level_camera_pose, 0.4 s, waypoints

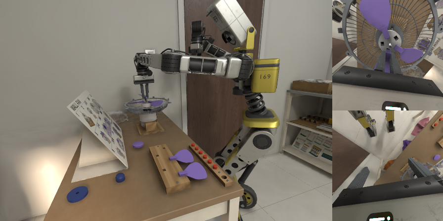R 178 29 976, 0 100 0, -39 0 -92, 110. L -133 174 939, 0 100 1, -95 0 -32, 13. Base. Camera 371, -2 28 96, 100 6 0
R545507494500600500461500408110 L467543485500600501405500468013 B500500500

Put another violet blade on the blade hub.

L467546485500600500405500468000
